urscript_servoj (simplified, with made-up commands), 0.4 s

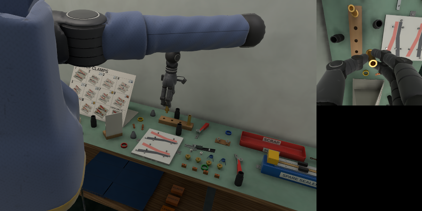R joints 96 79 -113 109 -74 -3 -30, 564 -606 163, -4 3 -100, -86 51 5, 3, tips 0 -12 176, 15 13 178, -15 14 178. Torso joints 848. Base. Camera -673 -316 863, 85 -16 -49, -16 -99 6
servoj([1.6730, 1.3871, -1.9772, 1.8988, -1.2988, -0.0444, -0.5319])
rq_move(249)
set_thumb([0.000, -0.012, 0.176])
set_index([0.015, 0.013, 0.178])
set_middle([-0.015, 0.014, 0.178])
set_torso([0.848])
set_base([0.000, 0.000, 0.0000])

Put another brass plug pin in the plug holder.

servoj([1.6214, 1.2586, -1.9171, 2.0476, -1.3179, -0.0698, -0.2579])
rq_move(255)
set_thumb([0.000, -0.002, 0.171])
set_index([0.015, 0.005, 0.174])
set_middle([-0.015, 0.006, 0.175])
set_base([0.000, 0.000, -0.0004])
